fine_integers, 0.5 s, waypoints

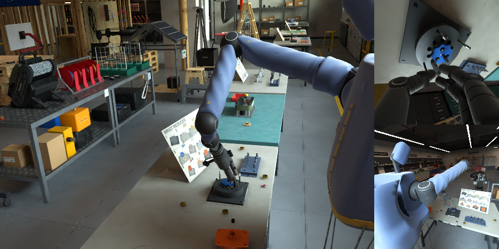R 563 -261 113, -25 -47 -85, 38 -85 36, 1, tips 0 -13 176, 15 13 179, -15 8 177. Base. Camera 281 1134 871, 31 -89 -33, -95 -31 -5
56289,-26116,11304,26214,4437,-4742,112,0,-1314,17614,1517,1321,17850,-1517,775,17682,0,0,0

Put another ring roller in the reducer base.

56312,-26139,11093,26283,4554,-4725,0,0,-994,17445,1517,750,17654,-1517,839,17696,3,4,5
